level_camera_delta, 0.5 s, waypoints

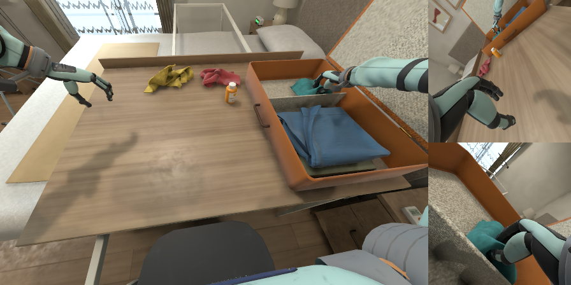R 448 373 520, 2 98 20, -14 -20 97, 7, tips 10 30 103, 18 49 105, 4 51 104. L -336 295 338, 0 100 0, -83 0 -55, 44, tips 13 -11 105, 18 -68 105, 4 -68 105. Base. Head -9 46. Camera 429, 2 84 55, 100 -3 0

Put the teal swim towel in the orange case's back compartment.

R500502502499500500511t502494501i500505501m499503501 L499500500500500500501t500500500i500500500m500500500 B500500500
